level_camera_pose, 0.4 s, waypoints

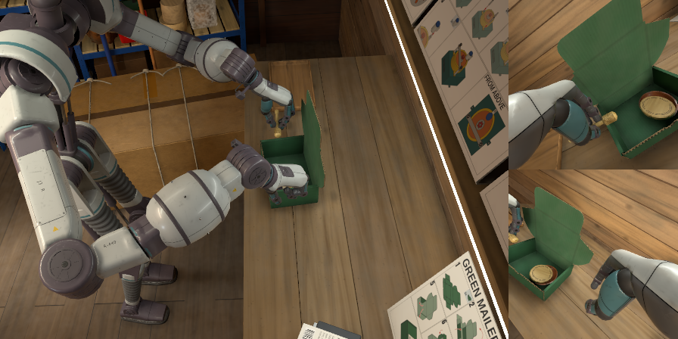R 29 1085 914, -6 99 14, 95 1 31, 13, tips 21 35 153, 23 82 155, 9 54 93. L 17 1142 1285, 0 100 -1, -100 0 -6, 6, tips 22 -43 153, 34 -68 155, 9 -70 155. Base. Camera 1278, -4 73 68, 100 5 0
R507771479494599514595501531013t500500500i500500500m500500500 L504785571500600499400500494006t500500500i500500500m500500500 B500500500

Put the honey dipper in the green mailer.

Rt501499500m500501499 L507786546500600500400500494000t502490497i499505498m500504498
